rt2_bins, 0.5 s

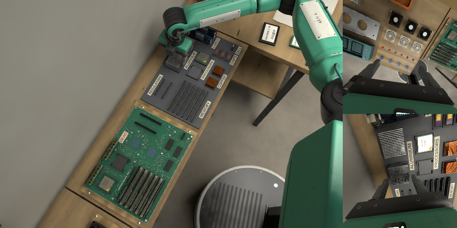R 547 -464 44, 0 0 -100, -97 22 0, 66. L 510 332 225, 0 0 -100, 0 -100 0, 110. Base. Camera 399 97 981, 10 -33 -94, -96 -27 0

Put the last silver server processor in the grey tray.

0 143 209 144 128 128 128 131 128 128 128 128 128 128 0 128 128 128
